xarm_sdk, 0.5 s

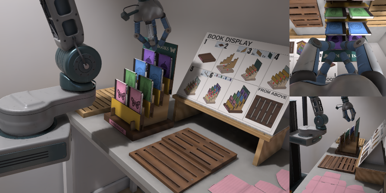R 514 77 348, 36 5 -93, 56 79 25, 26, tips 0 -23 157, 23 0 157, 0 23 157, -23 0 157. Base. Camera 2 -690 492, 50 79 -36, 86 -51 8
arm.set_servo_cartesian([513.9, 77.1, 348.3, 164.8, 14.7, 140.8])
arm.set_gripper_position(140)
arm.move_thumb(0.0, -22.5, 156.8)
arm.move_index(22.7, 0.0, 157.0)
arm.move_middle(0.0, 22.9, 157.3)
arm.move_ring(-22.6, 0.0, 156.6)
base.move(0.0, 0.0, 0.0)

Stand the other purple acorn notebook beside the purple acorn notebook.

arm.set_servo_cartesian([439.5, 102.8, 407.3, 166.7, 12.9, 141.3])
arm.set_gripper_position(146)
arm.move_thumb(0.0, -23.0, 157.3)
arm.move_index(22.2, 0.0, 157.0)
arm.move_middle(0.0, 22.3, 157.3)
arm.move_ring(-23.3, 0.0, 157.6)
